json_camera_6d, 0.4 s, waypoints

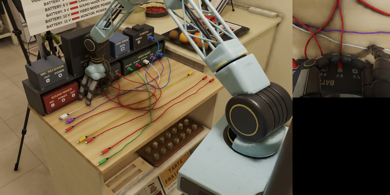R -227 -36 1423, -3 75 66, -71 45 -54, 0, tips 0 -13 158, 30 94 176, 0 8 160, -30 95 176. Camera 832, 0 -81 -59
{"arm": {"position": [-0.227, -0.036, 1.423], "rotation": [0.704, 0.482, -0.521, -0.709, 0.448, -0.544], "gripper": 0.000, "thumb": [0.000, -0.013, 0.158], "index": [0.030, 0.094, 0.176], "middle": [0.000, 0.008, 0.160], "ring": [-0.030, 0.095, 0.176]}}

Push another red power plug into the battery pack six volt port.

{"arm": {"position": [-0.228, -0.044, 1.420], "rotation": [0.724, 0.493, -0.482, -0.688, 0.462, -0.560], "gripper": 0.000, "thumb": [0.000, -0.004, 0.153], "index": [0.030, 0.095, 0.176], "middle": [0.000, -0.007, 0.151], "ring": [-0.030, 0.095, 0.176]}}
